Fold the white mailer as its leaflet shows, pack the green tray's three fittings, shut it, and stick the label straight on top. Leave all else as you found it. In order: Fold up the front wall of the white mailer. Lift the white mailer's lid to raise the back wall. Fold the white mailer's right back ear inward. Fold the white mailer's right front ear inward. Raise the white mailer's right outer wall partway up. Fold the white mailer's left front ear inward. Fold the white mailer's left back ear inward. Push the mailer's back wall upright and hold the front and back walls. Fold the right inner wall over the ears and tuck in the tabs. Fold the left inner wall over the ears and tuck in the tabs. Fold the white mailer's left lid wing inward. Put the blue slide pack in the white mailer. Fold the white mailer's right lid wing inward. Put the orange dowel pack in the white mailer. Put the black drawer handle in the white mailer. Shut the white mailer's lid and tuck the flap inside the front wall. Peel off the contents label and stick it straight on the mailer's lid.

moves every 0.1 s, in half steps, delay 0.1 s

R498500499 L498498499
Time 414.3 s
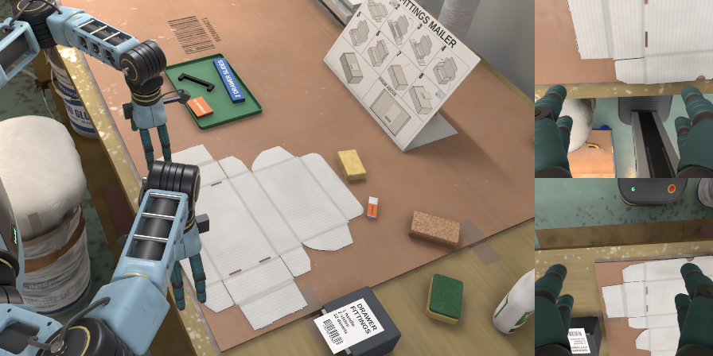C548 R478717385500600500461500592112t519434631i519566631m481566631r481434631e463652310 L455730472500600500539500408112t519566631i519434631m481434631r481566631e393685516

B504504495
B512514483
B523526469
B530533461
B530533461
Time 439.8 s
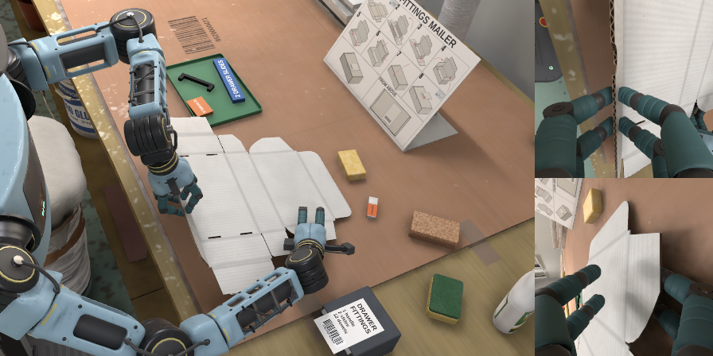C548 R545758441517549585506586449036t518473630i519525630m481524630r481475630e472727352 L476739436526596509590472534000t519500628i519487629m481487629r481500629e445685505

R499508494t500503501m500498501r500502501 L497598498500502500500
R498508493t500504500 L497584500
R496506495t500503499i500493499m500495499r500505499 L497558500t500489494i500521490m500520490r500480487
Rt500510497i500479495m500484495r500516495 L494532501t500499499i500502499m500502499r500498499
Rt500517494i500468489m500473489r500526489 L496512499t500502500i500498500m500498500r500502500
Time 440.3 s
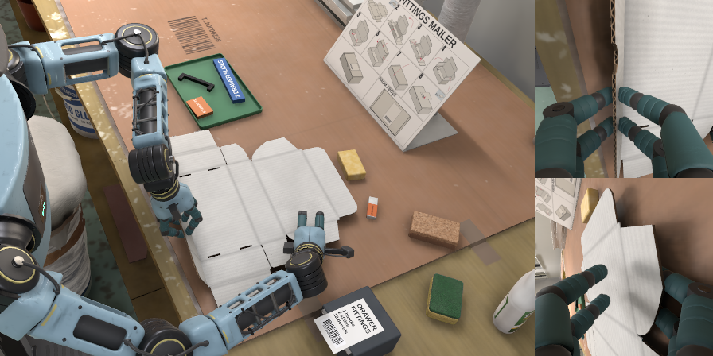C548 R545759440517549586507586450035t518477630i519528631m481523631r481478631e471728352 L476754435526596509590472533000t519500629i519487629m481487629r481500629e445693504

Rt500516494i500472489m500474488r500525489 Lt500504500i500496500m500496500r500504500
Rt500493503i500508503m500511504r500489504 Lt500514500i500491500m500491500r500515500
Rt500487505i500518507m500519506r500483506 Lt500519502i500485501m500484501r500523501
Rt500486505i500521507m500521506r500481506 Li500489501m500489501r500518501
Rt500495501i500515503m500509502r500491502 Li500497501m500497501r500510501
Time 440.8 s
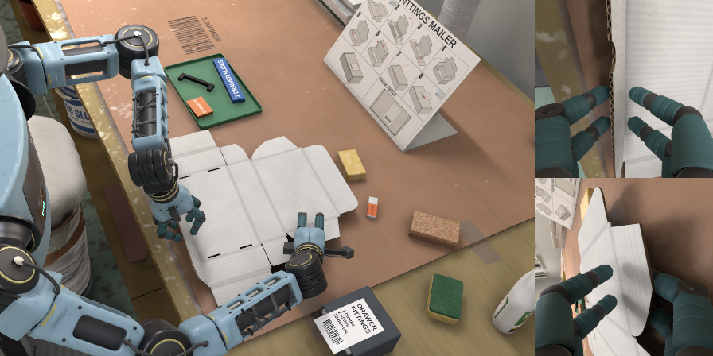C548 R545759440517549586506586450028t518478631i519522631m481523631r481479631e471728352 L476755435526596509590472533029t519518630i519473630m481473630r481519630e445693504

Rt500499500m500501500r500498500 Lt500504501i500504501m500504501
Rt500502500m500498500r500502500 Lm500505501r500501501
Ri500499500r500502500 L497496500
Ri500494499 L494492498m500502500
Ri500493499m500498499 L491476498
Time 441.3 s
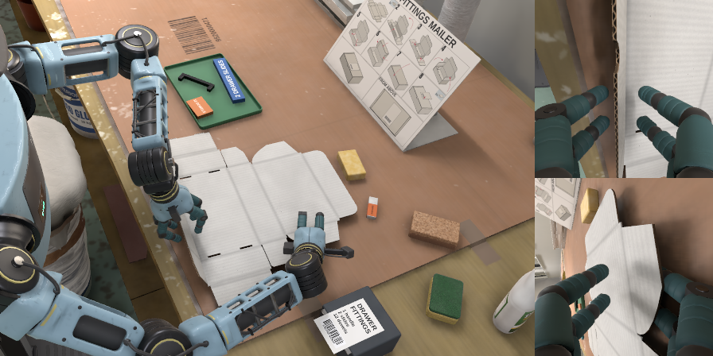C548 R545759440517549586507586450036t518478631i519529632m481523632r481477631e471728352 L475755435526596509590472533029t519522631i519477631m481477631r481522631e445693504

L488450496
Rm500499500 L498430503501500496500t500495500i500506500m500505500r500495500
Ri500497500m500501500 L520424520504500491500e494458511
L544440541506500485500t500495500i500506500m500505500r500495500e486462525
L561466561507500480500t500496500i500504500m500505500r500495500e478470536
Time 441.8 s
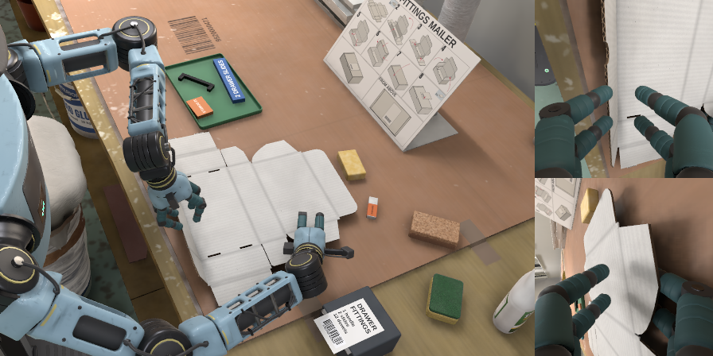C548 R545759440517549586507586450029t518478631i519523631m481522631r481477631e471728352 L478743438530595511589468532019t519518631i519482631m481481631r481518631e444687506

Ri500498499 L567494573508500479500t500494498i500509497m500508497r500492497e474490541
L565520577508500479500t500498500i500502500m500503500r500498500e472504544
L555546567508500479500
L535574547507500478500
L518588526507500478500
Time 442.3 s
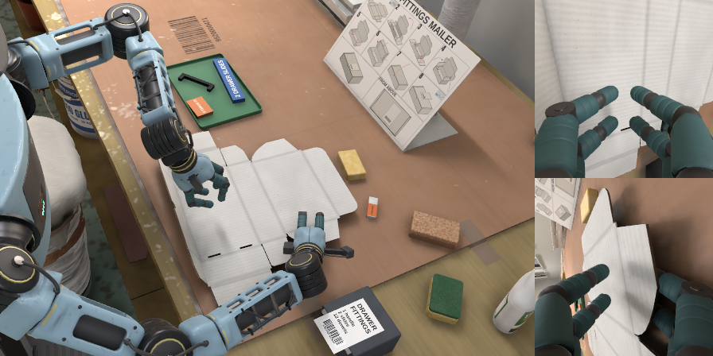C548 R545759440517549586507586450027t518478631i519521631m481523631r481477631e471728352 L491748452544588516583453530012t519515631i519486631m481486631r481515631e439688514

L506582509506500482500i500499500
Ri500501500 L499566502504500488500
L497550498
L496542499
L496536499
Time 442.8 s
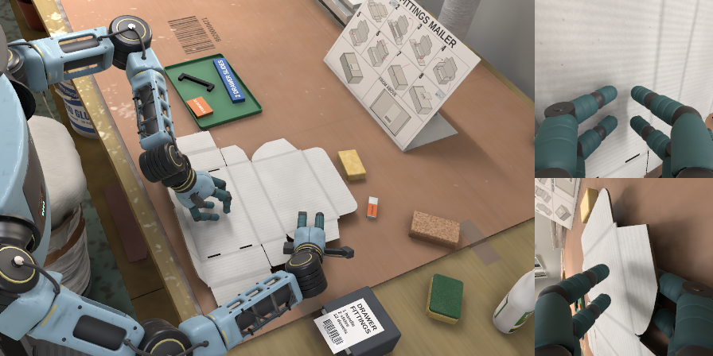C548 R545759440517549586507586450029t518478631i519522631m481523631r481477631e471728352 L492761453551584518579446529012t519515631i519486631m481486631r481515631e439695513

L497530500m500499500
Li500497501
Rm500498500 Lm500494502
R500500500500500500500m500497500 Li500491504m500491504
Li500489504m500490504
Rm500496500 Li500488505m500488505
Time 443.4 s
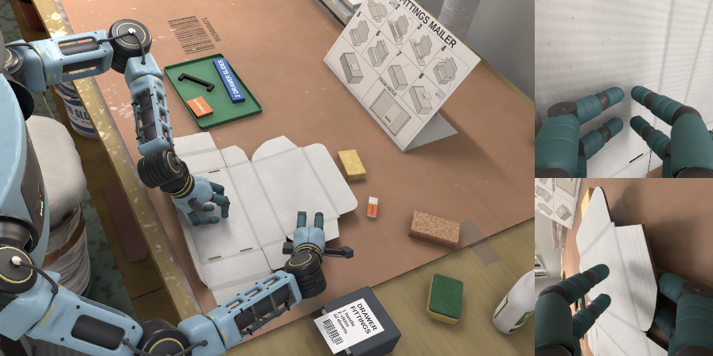C548 R545759440517548586507586450029t518478631i519523631m481524632r481477631e471728352 L491764453551584518579446529006t519515631i519492628m481492628r481515631e439696512

R499498502m500496499 Li500487505m500487505
R497498508 Li500485506m500485506
R494496511501500498500 Li500484506m500484506
R488482509512492481500 Li500483506m500483506
R482462501522482461500m500495499 Li500482506m500482506
R472446491529472442500 Li500481506m500482506
R465438486532466431500 Li500480506m500481506
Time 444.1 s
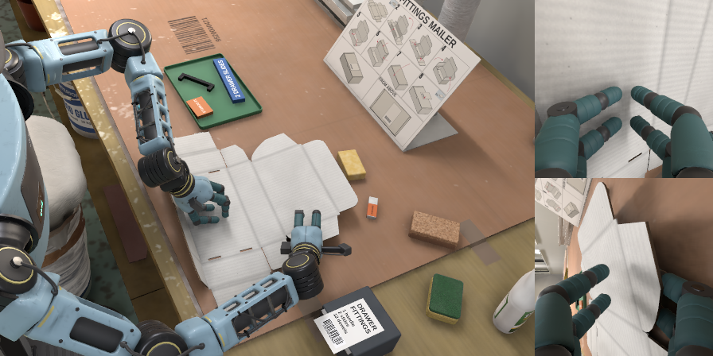C548 R544757441517543589517588455029t518478631i519523631m481525632r481477631e470730351 L492763453551584518579446529008t519515631i519490629m481490629r481515631e439696512

R456438482531462426500m500494499 L502516501500500500500i500479506m500480506
R451442478528460423500m500493498 Li500479506m500479506
R446450475525458424500i500499501 Li500478505m500478505
R443456472523456422500m500492498 Li500477505m500478505
R440464470519456422500 Li500476505m500477505
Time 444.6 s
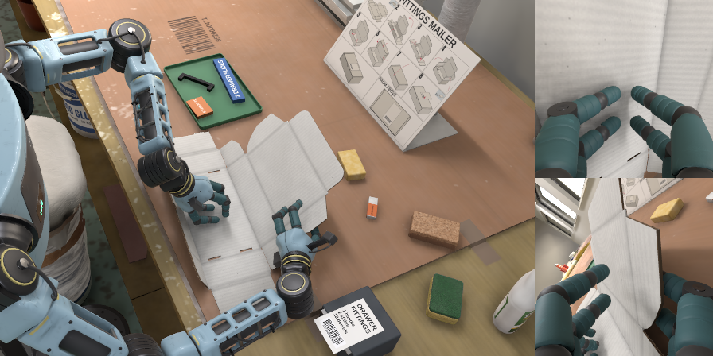C548 R535744437507516599569571484029t518478631i519523631m481524632r481477631e463737348 L492763453552584518579445529009t519515631i519489630m481489630r481515631e439696512

R439470469513456422500i500499500m500492498e500496487 Lm500476505
R437478467508456423500m500492498 Li500475505
R434484468505458424500m500493497 Li500474505m500475505
R431492468499466422500m500493497 Lm500475505
R429500469495474421500 Li500473505m500474505
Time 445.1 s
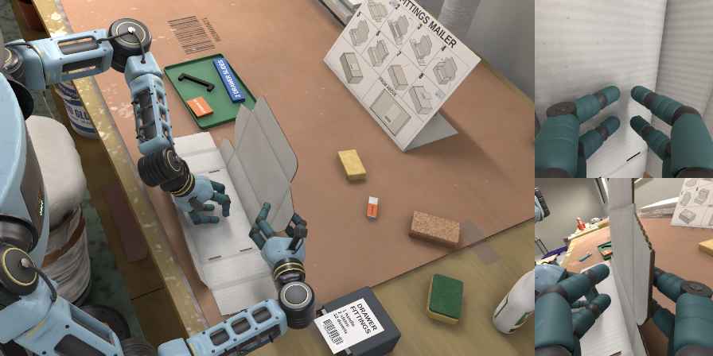C548 R519738431480510597597517519029t518478631i519523632m481522631r481477631e461737344 L492763453552583518578445528010t519515631i519488630m481488630r481515631e439696512

R427508470493486420500 Lm500473505
R429516471493496420500 Li500472505
R429526474499504422500 Lm500472505
R437532477503508427500 Li500471505
R477514490497512465500 Lm500471505
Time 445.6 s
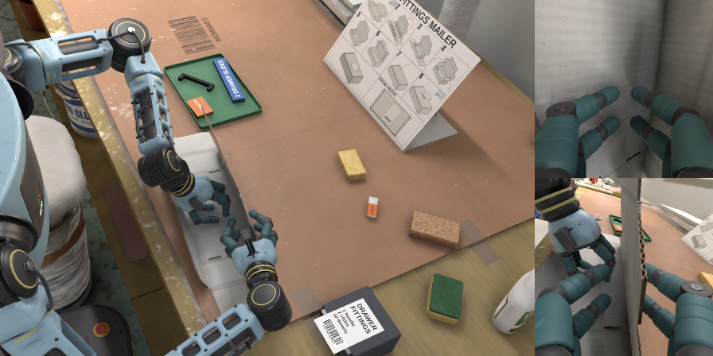C548 R506740425483524596591466525029t518478631i519523632m481521630r481477631e452741333 L492763453552583518578445528011t519515631i519488630m481488630r481515631e439696512

R528488509488516509500m500495499 Li500470504m500471504
R574472521482522547500m500496499 Lm500471504
R596474525478528566500 Li500470504m500470504
R604488521476532575500m500498500 Li500470504
R606500515476536575500m500499500 L497522500i500469504
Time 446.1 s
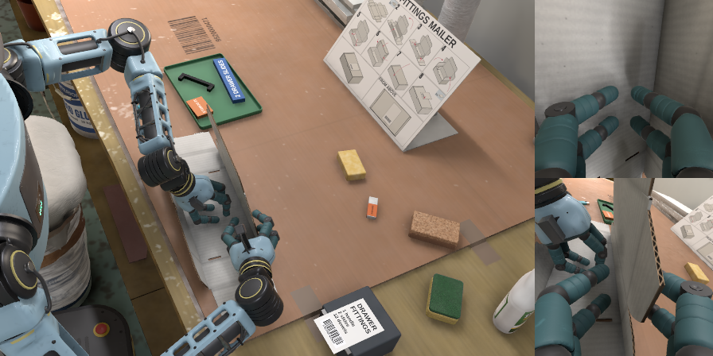C548 R513739427493533594596476515029t518478631i519523632m481519630r481477631e457737334 L492762453552583519578445528012t519515631i519487631m481487631r481515631e439695512

R604514506477538570500m500500501 Lm500470504
R595524494479536564500m500503501
R570530473484530548500i500500499m500504501 Li500469504
R545532454490520530500 Li500468504m500469504
R519542449494514518500
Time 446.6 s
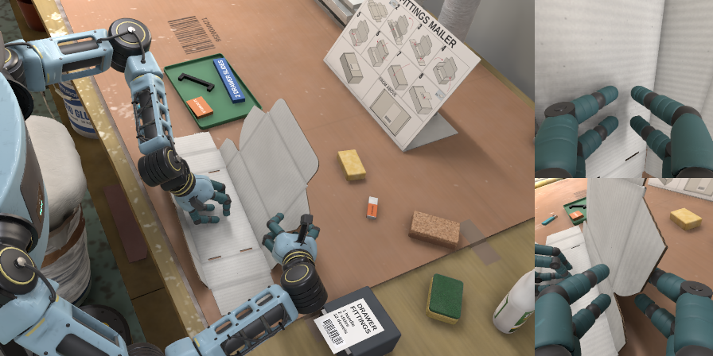C548 R532743426497544590597521493029t518478631i519523631m481521631r481477631e467730341 L492762453552583518578445528012t519515631i519486631m481486631r481515631e439695512

R501554456495510514500
R493556470
R492548481497506508500 Li500467504m500468504
R494530491
R496516495
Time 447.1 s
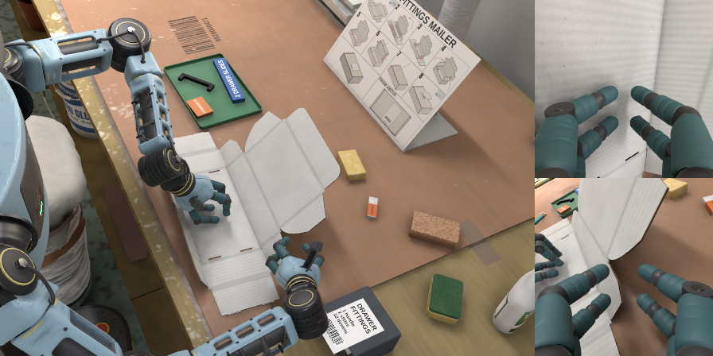C548 R533752418499546589595529487029t518478631i519522631m481522631r481477631e464732338 L492762453552583519578445528012t519515631i519486631m481486631r481515631e439695512

hold
Li500466504
Lm500467504
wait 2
Li500466503
R503502502
Li500465503m500467503
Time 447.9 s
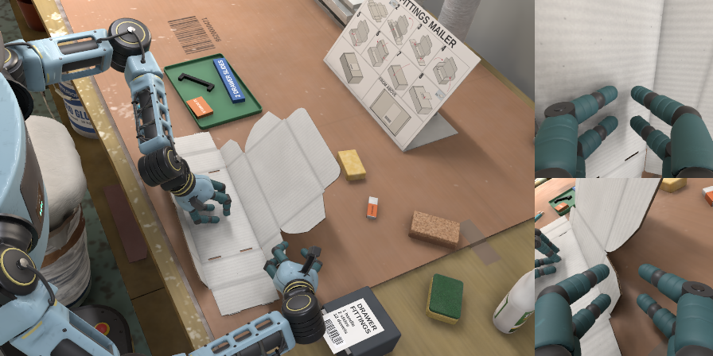C548 R533754417499547588594530485029t518478631i519522631m481522631r481477631e464733338 L492762453552583519578445528013t519515631i519486631m481486631r481515631e439695512

hold
Lm500467503
Lm500467503
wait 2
R490508517 L494524501494500501500
R479514532e494508501 L494522501490500500500
R469520544 L494522501487500498500
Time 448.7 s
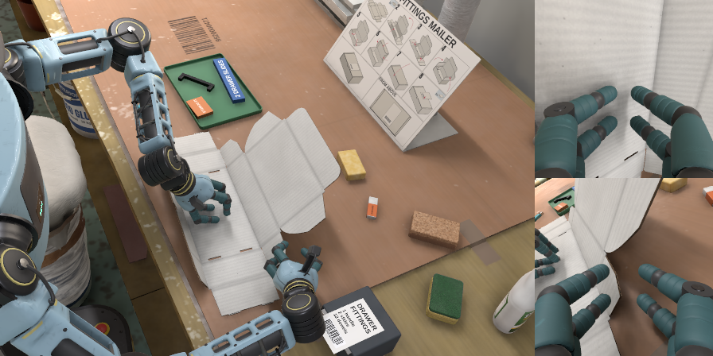C548 R531755420499547588594530486029t518478631i519522631m481522631r481477631e463734338 L492762453553583517578444530013t519515631i519486631m481485631r481515631e439696513

R464518541 L494522501487500498500
R453496522 L494522501488500499500
R440470503 L496524499
R433454499506498502500 Lm500471503
R432452511510498503500
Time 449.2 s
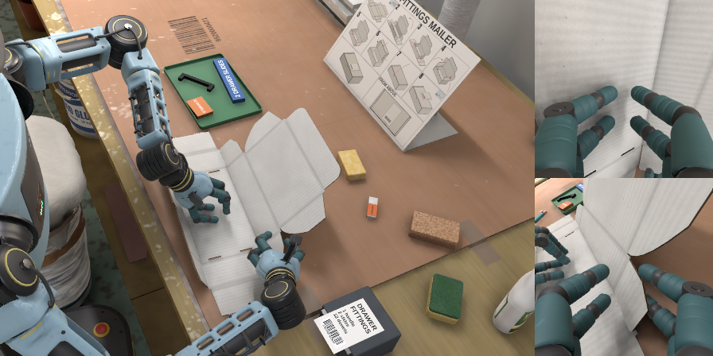C548 R523754424499547588594529485029t518478631i519523631m481523631r481477631e460736335 L492762454554583513577445533013t519515631i519486631m481482632r481515631e437696516

R439462531515500504500 Lm500472503
R451474548518500503500
R467488560518500503500m500497500 Lm500473503
R481500566513502502500
R494514568504514501500m500496500 Li500465504m500474504
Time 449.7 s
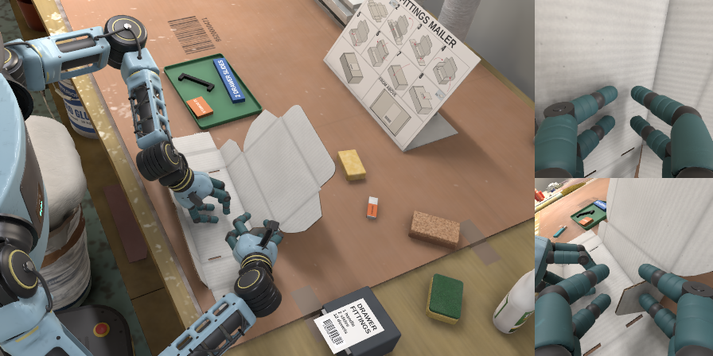C548 R511748433499537593594533488029t518478631i519523631m481524632r481477631e454740334 L492762454554583513577445533012t519515631i519486631m481482632r481515631e437696516

R505522564497526500500m500497499 Lm500475504
R512524554496530499500
R516524542496528499500 Lm500476503
R515520526
R512516514m500501500
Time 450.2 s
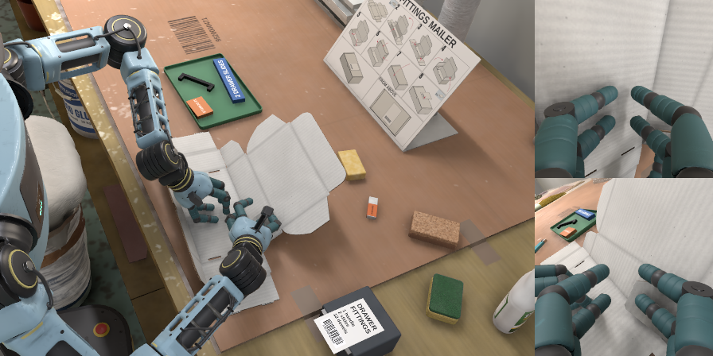C548 R513752444514538591591532473029t518478631i519523631m481520630r481477631e454742339 L492762454555583512577445533012t519515631i519486631m481483632r481515631e437696516

R511510506 Lm500477503
R506506502m500503501
R496494492500496500500 Lm500478503
R485480476501490498500m500504501
R487464440496478492500 Lm500479503
